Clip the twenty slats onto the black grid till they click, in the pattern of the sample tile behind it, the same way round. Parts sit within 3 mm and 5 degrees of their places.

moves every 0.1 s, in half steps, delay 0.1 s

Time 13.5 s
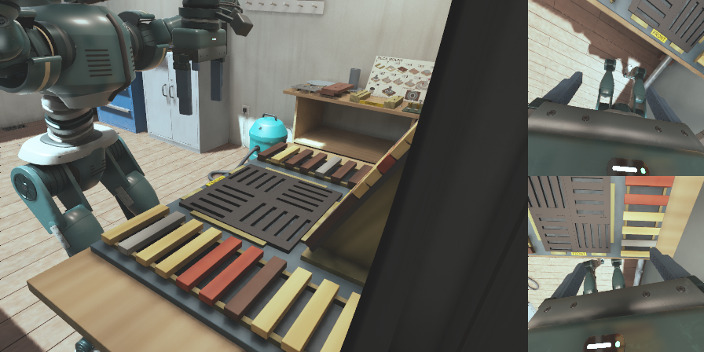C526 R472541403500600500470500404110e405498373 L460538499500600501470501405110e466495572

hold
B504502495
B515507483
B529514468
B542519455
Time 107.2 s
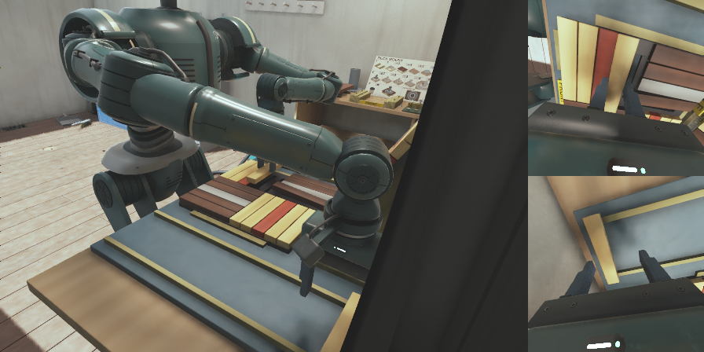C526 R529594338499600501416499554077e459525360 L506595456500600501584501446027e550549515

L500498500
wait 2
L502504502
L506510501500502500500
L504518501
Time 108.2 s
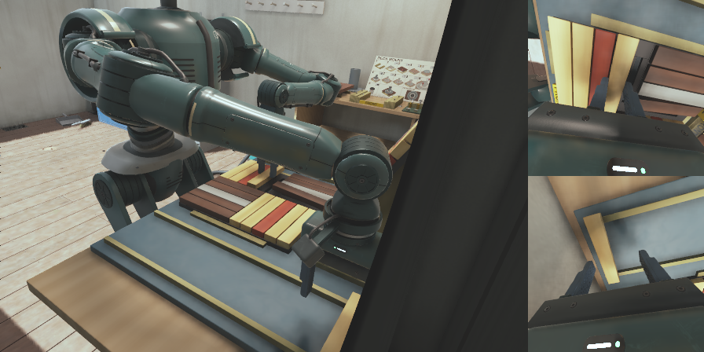C526 R529594338500600501416500554077e459525360 L506600456500600501584501445027e550551517

L500504500500500500510
L500504502502500500507
hold
L500502500
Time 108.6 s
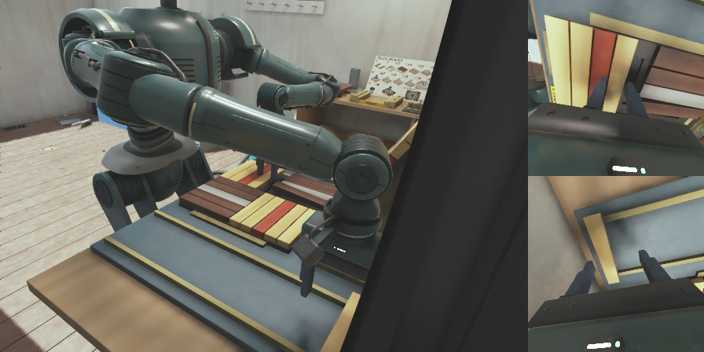C526 R529594338500600501416500554077e459525360 L507601456500600501584501445035e550551517

L500500500
L500490500
L500480500500500500474
L500480498
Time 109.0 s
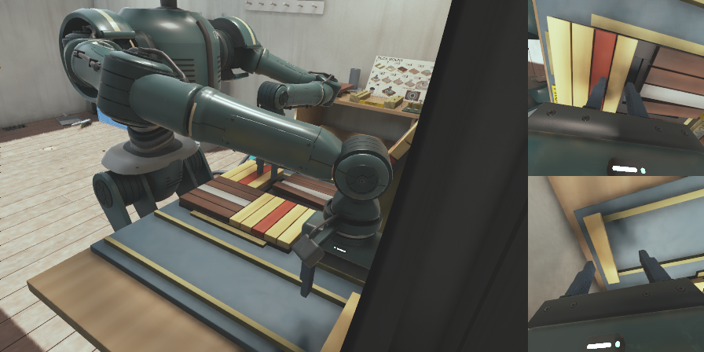C526 R529594338500600501416500554077e459525360 L506599456500600502584501445030e550551516

hold
L500504498
L500514498
L500522500
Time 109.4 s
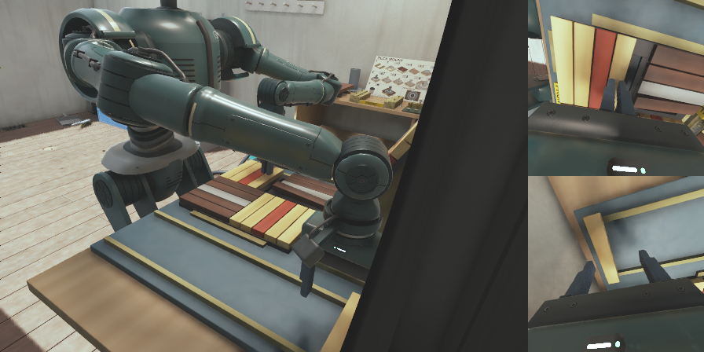C526 R529594338500600501416500554077e459525360 L506598456500600502584501445006e550550516

L500526500
L500526500498498500500
L500532500
L500534500
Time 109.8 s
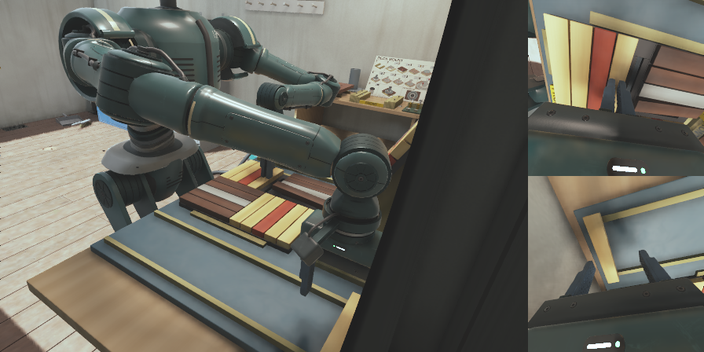C526 R529593338500600501416500554077e459525360 L506601456500600500584500446006e550551517

L500530500502500502500
L500504500
L499478496
L502472469
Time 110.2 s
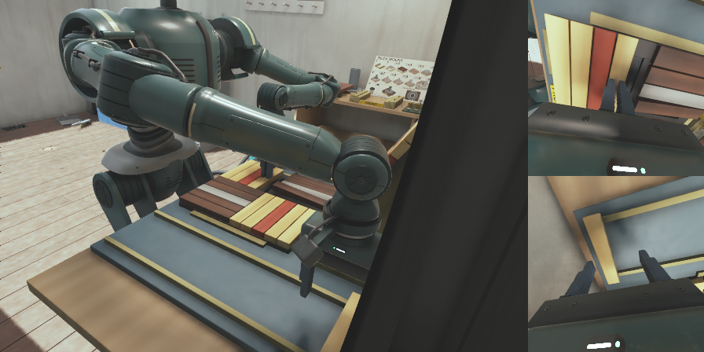C526 R529594338500600501416500554077e459525360 L507600456500600502584501446006e550551516

L504482444
L505498450
L503504473
L500504492
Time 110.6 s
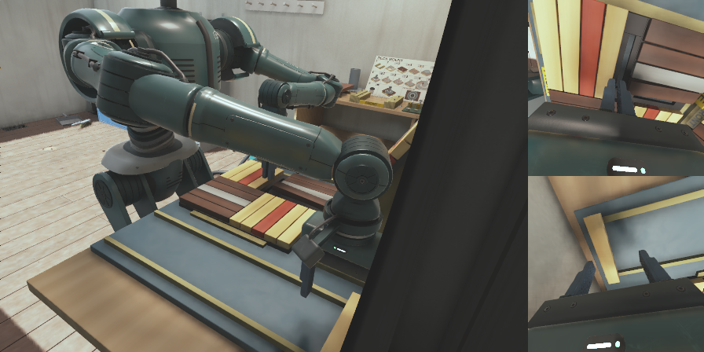C526 R529594338500600501416500554077e459525360 L507598447500600502584501446006e549550508

hold
hold
L504508499
L506514497
L507512497
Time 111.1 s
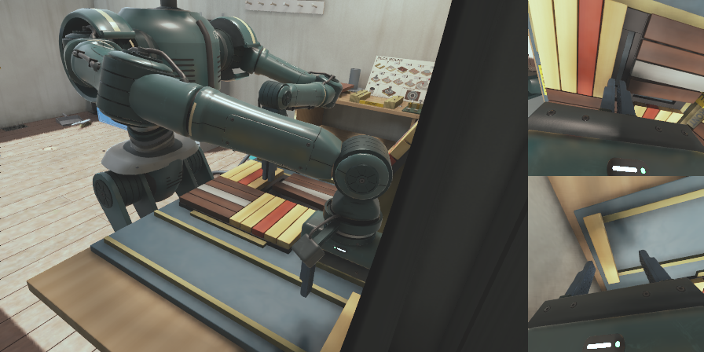C526 R529594338500600501416500554077e459525360 L508599446500600501584501446006e549550507

L506506497
L506502497500498500500
L507500495
L505500495
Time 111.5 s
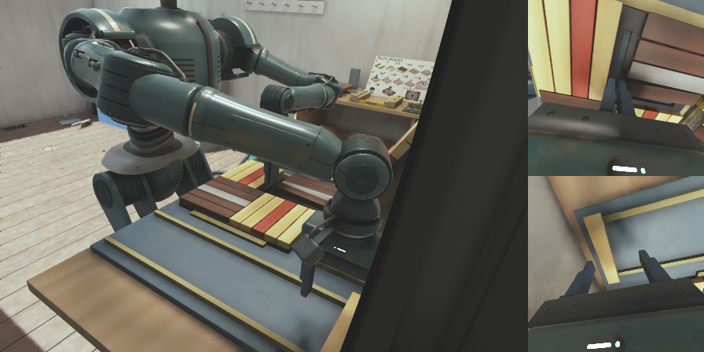C526 R529594338500600501416500554077e459525360 L509600445500600501584501446006e549551508

L504500497
hold
hold
L496496503
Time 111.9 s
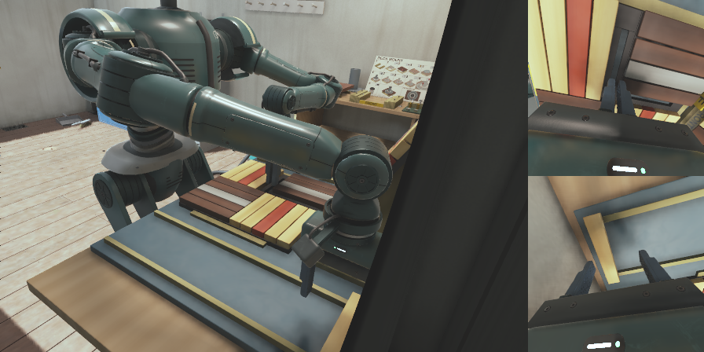C526 R529594338500600501416500554077e459525360 L510600445500600501584501446006e549551508

L494490503
L506482497
L520478486
L541484472
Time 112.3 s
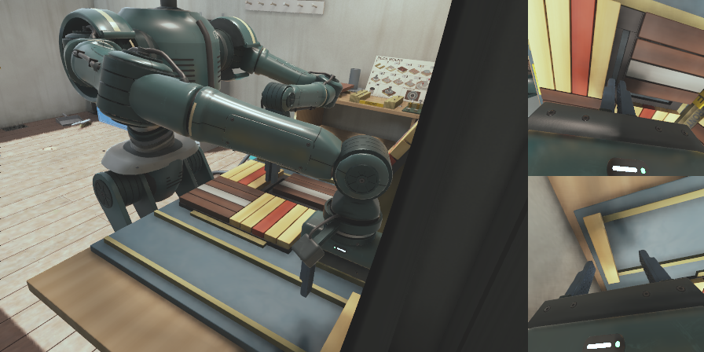C526 R529594338500600501416500554077e459525360 L510598445500600501584501446006e549550507

L560492462
L565498459
L560500460
L541502472
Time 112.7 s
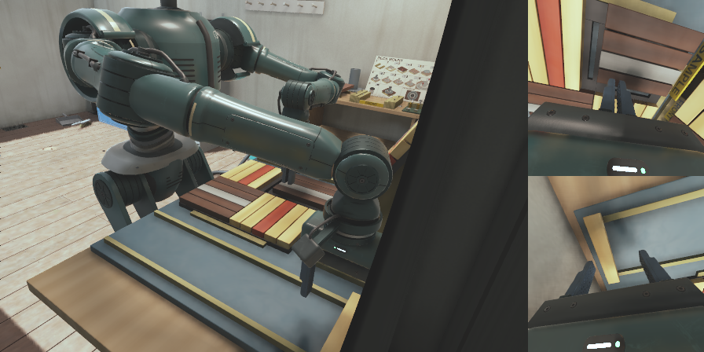C526 R529594338500600501416500554077e459525360 L521596437500600502584501446006e550546506

L523502483
L511502494
hold
hold
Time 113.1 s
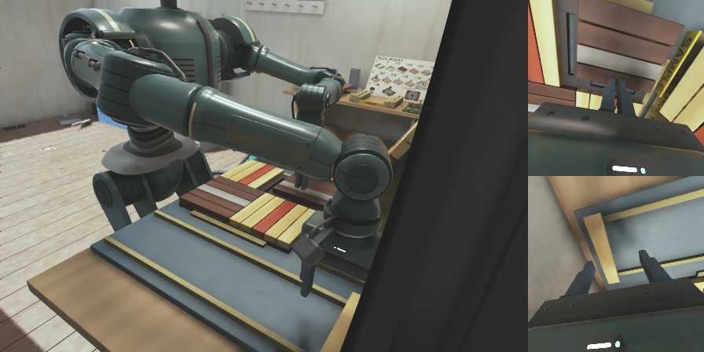C526 R529594338500600501416500554077e459525360 L528596433500600501584501446006e550546504

hold
R500518500 L498512500498500500500
R502534500 L498524502
R502534500 L500530502
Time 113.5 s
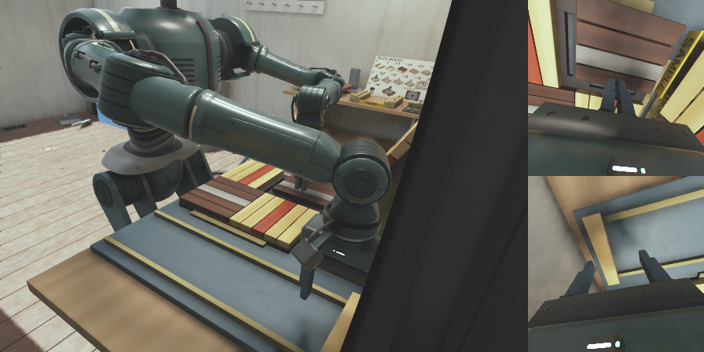C526 R529596338500600501416500554077e459526360 L527598433500600501584501446006e550546504

R502524500 L500530500
R500514498 L500528500
L500532500
R502504500 L500536500
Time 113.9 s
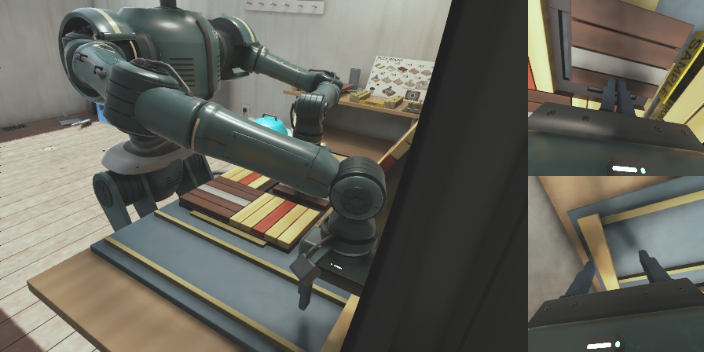C526 R529600338500600501416500554077e460529361 L528601433500600500584500446006e549548505

R504504499500500500460 L500530500
R504504497500500502460 L500504500
R502502498500500502460 L500478502500502500540
R500500500500500500460 L503466506500502500540
